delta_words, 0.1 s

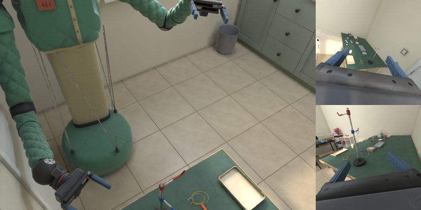R -197 810 324, 89 7 -45, -44 -13 -89, 110. L 200 481 888, 7 7 -100, -98 -19 -8, 110. Camera 950, 0 74 68, 100 0 0

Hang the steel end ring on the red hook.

R right 0 L right 0 close 3
